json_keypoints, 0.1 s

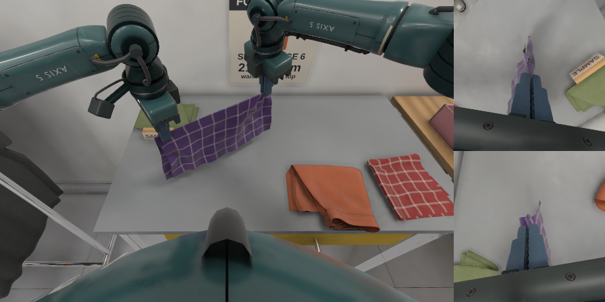R 597 -102 978, 20 -14 -97, -82 -56 -9, 2. L 436 135 978, 9 3 -100, 82 56 9, 2. Base. Head 0 50. Camera 106 0 1312, 64 0 -76, 0 -100 0
{"right": {"points": [572.9, -86.3, 1094.4, 606.5, -96.2, 979.1, 588.3, -108.7, 977.0]}, "left": {"points": [425.7, 130.9, 1097.0, 445.2, 140.8, 978.5, 427.1, 128.4, 976.6]}, "base": [0.0, 0.0, 0.000], "head": [0.000, 0.871]}

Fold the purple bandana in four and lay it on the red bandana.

{"right": {"points": [572.0, -105.6, 1096.8, 608.5, -118.3, 982.6, 588.0, -128.4, 979.5]}, "left": {"points": [453.6, 135.1, 1098.5, 478.0, 146.5, 981.0, 457.5, 136.2, 978.0]}, "base": [0.0, -0.1, 0.000]}
